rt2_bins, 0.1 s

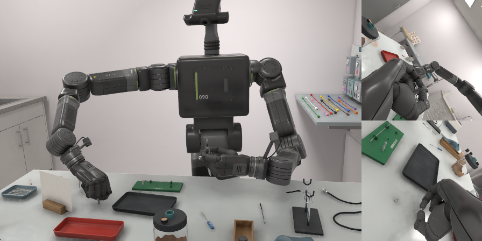R 435 -391 11, 5 3 -100, 34 94 4, 0, tips 18 35 106, 19 54 108, 6 44 68, -10 41 60, -21 40 55. L 433 -49 173, -67 -72 18, -73 68 0, 0, tips 18 -35 106, 19 -55 108, 7 -45 63, -10 -43 56, -22 -42 51. Base. Camera 1378 -68 502, -97 -5 -24, -4 100 -4

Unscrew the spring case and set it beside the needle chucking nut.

0 128 128 128 128 128 128 254 128 127 128 128 129 128 128 128 128 128 128 128 128 128 128 128 128 128 128 128 128 255 128 128 128 128 128 128 128 128 128 128 128 128 128 128 128 128 128 128
